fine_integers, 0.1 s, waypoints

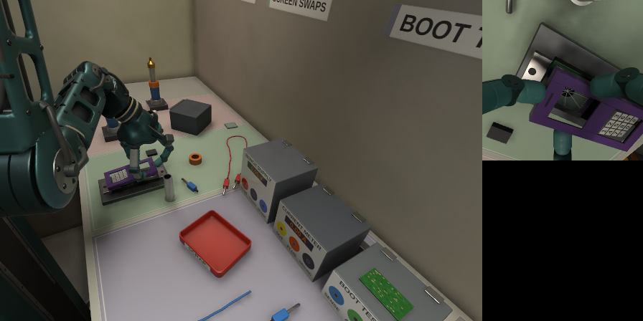R 199 138 46, 1 0 -100, -100 -1 -1, 48, tips 0 -25 141, 31 18 141, -32 18 144. Base. Camera 143 -403 468, 43 67 -61, 87 -49 7
19911,13796,4631,-22316,22072,-110,4818,0,-2496,14149,3074,1775,14149,-3179,1836,14353,0,0,0

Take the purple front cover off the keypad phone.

19500,13747,5759,-22255,22183,91,3182,0,-987,13323,-333,171,11647,416,238,12454,-21,0,-2
